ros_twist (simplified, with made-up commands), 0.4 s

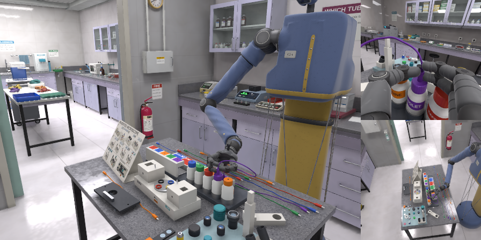R 790 -96 166, 96 29 -5, 29 -95 7, 3, tips 0 -12 158, 15 11 157, -15 15 163. Base. Camera 1671 472 690, -71 -65 -27, -67 74 -1

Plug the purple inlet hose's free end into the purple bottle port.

twist: {linear: {x: 0.003, y: 0.001, z: 0.016}, angular: {x: 0.00, y: 0.00, z: 0.00}}
gripper: {position: 0.000}
thumb: {thumb_x: 0.000, thumb_y: 0.000, thumb_z: 0.000}
index: {index_x: 0.000, index_y: 0.000, index_z: 0.000}
middle: {middle_x: 0.000, middle_y: 0.000, middle_z: 0.000}
cmd_vel: {linear: {x: 0.000, y: 0.000}, angular: {z: 0.000}}
